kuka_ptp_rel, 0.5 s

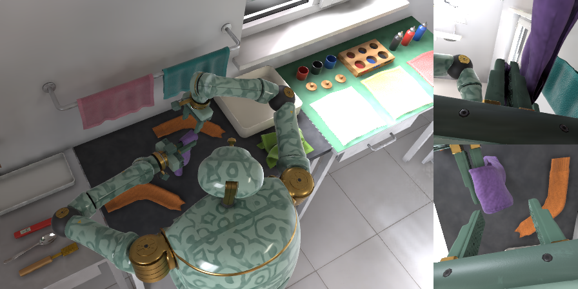R joints 111 30 -72 103 143 -124 18, 487 -87 271, 10 15 -98, 98 18 13, 57. L joints 83 38 -89 118 110 0 142, 454 -73 204, 17 -99 -5, 99 17 -1, 5. Torso joints 244. Base. Camera -289 329 1451, 46 -32 -83, -49 -87 6

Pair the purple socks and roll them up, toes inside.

R: PTP_REL {A1 -10.82, A2 15.31, A3 15.27, A4 14.39, A5 -5.02, A6 8.46, A7 -9.10}
R: GRIP(83.9)
L: PTP_REL {A1 0.68, A2 0.07, A3 -0.52, A4 0.19, A5 0.06, A6 0.44, A7 0.07}
L: GRIP(0.4)
SET_torso({t1 -1.1})
